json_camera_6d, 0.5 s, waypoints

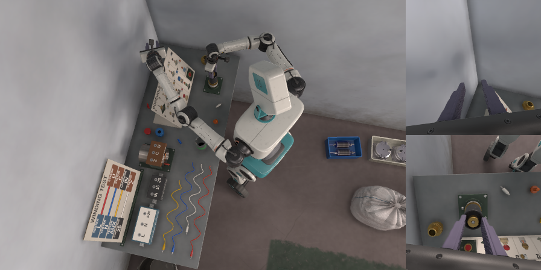R 61 -380 1927, 4 28 96, -38 89 -25, 37. L -277 -497 1720, -16 -59 79, 97 -23 2, 41. Base. Camera 1912, -4 -28 -96
{"right": {"position": [0.061, -0.380, 1.927], "rotation": [0.924, 0.353, -0.145, -0.379, 0.892, -0.248], "gripper": 0.037}, "left": {"position": [-0.277, -0.497, 1.720], "rotation": [-0.169, -0.777, -0.607, 0.973, -0.230, 0.024], "gripper": 0.041}, "base": [0.000, 0.000, 0.000]}

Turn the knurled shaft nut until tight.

{"right": {"position": [0.061, -0.380, 1.927], "rotation": [0.999, -0.018, -0.040, 0.006, 0.958, -0.286], "gripper": 0.000}, "left": {"position": [-0.277, -0.497, 1.720], "rotation": [-0.169, -0.777, -0.607, 0.973, -0.230, 0.024], "gripper": 0.041}, "base": [0.000, 0.000, 0.000]}
